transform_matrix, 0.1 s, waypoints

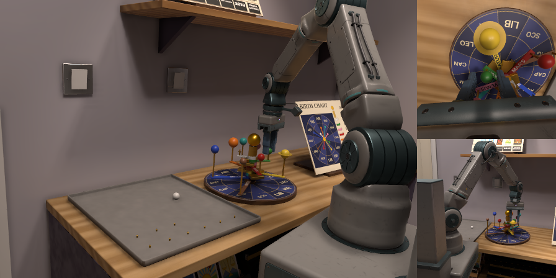R 480 -300 135, 0 0 -100, -10 99 0, 37. Base. Camera -127 722 423, 64 -74 -22, -75 -66 6
matrix: -0.995 -0.103 0.000 0.480 -0.103 0.995 -0.003 -0.300 0.001 -0.003 -1.000 0.135; gripper: 0.037
base: 0.000 0.000 0.000

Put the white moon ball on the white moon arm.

matrix: -0.996 -0.095 0.000 0.480 -0.095 0.996 0.003 -0.300 0.000 0.003 -1.000 0.158
base: 0.000 0.000 0.001
